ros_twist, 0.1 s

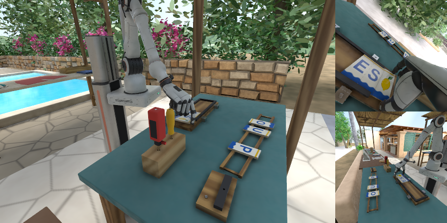R 448 -225 41, 0 -7 -100, 96 -26 2, 71, tips 21 4 177, 21 129 179, 9 64 90, -14 60 80, -31 59 72. Base. Camera 638 -987 419, -30 87 -39, 95 32 -4

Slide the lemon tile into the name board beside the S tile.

twist: {linear: {x: 0.007, y: 0.038, z: -0.005}, angular: {x: 0.00, y: 0.00, z: 0.00}}
gripper: {position: 0.055}
thumb: {thumb_x: 0.000, thumb_y: 0.000, thumb_z: 0.000}
index: {index_x: 0.000, index_y: 0.000, index_z: 0.000}
middle: {middle_x: 0.000, middle_y: 0.000, middle_z: 0.000}
ring: {ring_x: 0.000, ring_y: 0.000, ring_z: 0.000}
little: {little_x: 0.000, little_y: 0.000, little_z: 0.000}
cmd_vel: {linear: {x: 0.000, y: 0.000}, angular: {z: 0.00}}
